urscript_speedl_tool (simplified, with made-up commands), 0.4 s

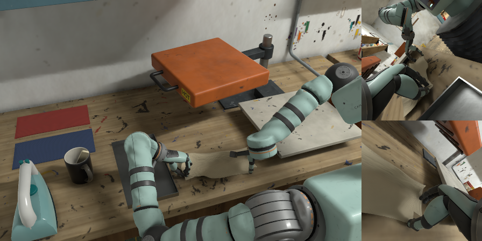R 231 819 818, 0 100 2, 20 -2 98, 52, tips 13 7 105, 18 72 106, 3 72 106. L 3 813 768, 23 97 6, -93 24 -27, 0, tips 13 -33 104, 19 -44 105, 3 -45 105. Camera 832, -1 61 79, 100 1 0

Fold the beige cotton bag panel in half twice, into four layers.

right: speedl(in_tool([-0.010, 0.015, 0.002, 0.00, 0.02, -0.38]), a=5)
right: rq_move(132)
right: set_thumb([0.001, 0.010, 0.000])
right: set_index([0.000, -0.012, 0.000])
right: set_middle([0.000, -0.015, 0.000])
left: speedl(in_tool([0.006, -0.018, 0.004, 0.00, 0.00, 0.00]), a=5)
left: rq_move(255)
left: set_thumb([0.000, 0.000, 0.000])
left: set_index([0.000, 0.000, 0.000])
left: set_middle([0.000, 0.000, 0.000])
